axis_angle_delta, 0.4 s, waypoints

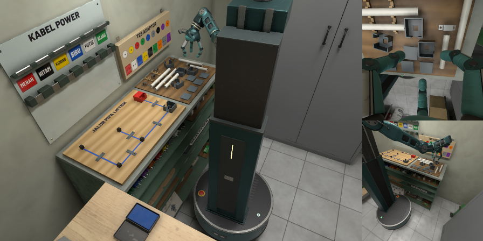R 403 451 1007, -12 7 -99, 82 -56 -14, 75, tips 0 -46 152, 40 23 152, -39 23 153. Base. Camera -949 -163 1823, 64 35 -68, 42 -90 -6

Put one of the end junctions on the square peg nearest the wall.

position: 0.0 -0.1 -8.0; rotation: 1.00 0.08 0.01 0.5; gripper: 7.5; thumb: 0.0 -0.1 0.0; index: 0.0 0.1 0.0; middle: 0.0 0.0 0.0
base: 0.0 0.0 0.0
